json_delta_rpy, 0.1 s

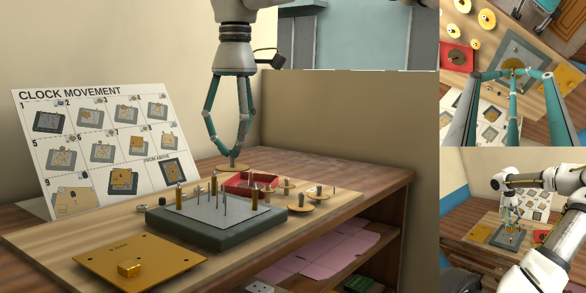R 534 -25 156, 0 2 -100, -2 100 2, 7, tips 0 -10 199, 9 6 199, -8 5 200. Base. Camera 31 577 320, 65 -73 -20, -75 -67 0

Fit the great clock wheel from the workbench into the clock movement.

{"arm": {"position": {"x": -4.4, "y": 8.7, "z": -4.6}, "rotation": {"roll": -0.3, "pitch": 0.0, "yaw": 0.8}, "grip": 0.00}}
